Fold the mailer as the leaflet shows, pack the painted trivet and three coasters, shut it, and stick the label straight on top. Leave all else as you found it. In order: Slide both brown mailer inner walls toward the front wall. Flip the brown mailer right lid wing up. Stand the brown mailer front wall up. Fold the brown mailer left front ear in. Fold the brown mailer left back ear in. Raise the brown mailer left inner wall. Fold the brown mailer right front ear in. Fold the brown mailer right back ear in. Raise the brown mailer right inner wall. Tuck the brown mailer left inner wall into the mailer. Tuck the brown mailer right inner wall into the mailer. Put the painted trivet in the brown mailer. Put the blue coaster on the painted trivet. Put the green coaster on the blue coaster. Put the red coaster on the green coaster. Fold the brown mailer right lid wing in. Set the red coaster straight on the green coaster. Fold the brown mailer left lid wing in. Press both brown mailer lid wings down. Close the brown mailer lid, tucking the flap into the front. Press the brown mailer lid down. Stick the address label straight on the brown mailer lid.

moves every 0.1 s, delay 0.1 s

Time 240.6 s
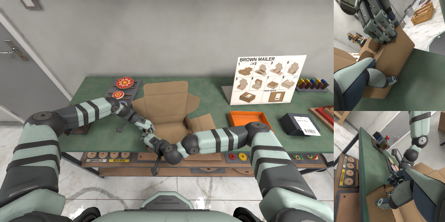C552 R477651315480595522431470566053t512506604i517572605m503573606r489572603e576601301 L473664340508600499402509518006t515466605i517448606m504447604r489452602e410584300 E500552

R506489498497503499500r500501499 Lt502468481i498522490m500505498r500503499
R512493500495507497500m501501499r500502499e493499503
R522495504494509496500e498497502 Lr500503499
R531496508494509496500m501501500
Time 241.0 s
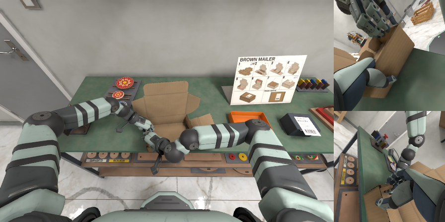C552 R479647314483597519433475570053t512506604i517572605m503571605r490571602e574599302 L473664340508600499402508518002t516464604i516448605m503450603r490454601e409584300 E500552

R539496510495509496500
R544497510495508496500
R546497509494508496500e531487491
R546497507494509496500e530488489 Lt500469481r501501500
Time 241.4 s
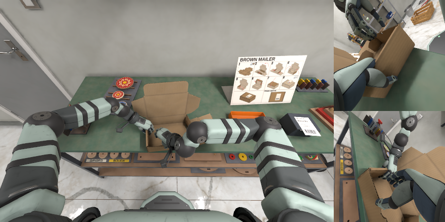C552 R495645317490599512442485580053t512506604i517572605m504572605r490572602e581593301 L473664339508600499402508518002t517464604i518448605m503451603r489454601e409584300 E500552

R544498503494509496500e528484490
R542500500494508497500e528480487
R539511495496505498500
R534522492
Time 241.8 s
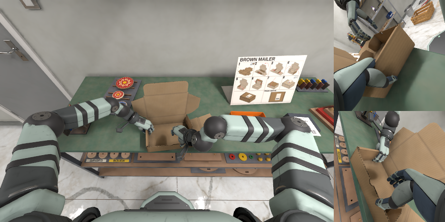C552 R514644319496600504452495588053t512506604i517572605m504572605r490572602e593587296 L472664340508600499402508518002t517464604i518448605m503450603r490454602e409584300 E500552

R522527492 L500505497
R509525495 L500504497
R501522497 L500503497
R499519496 L499502498
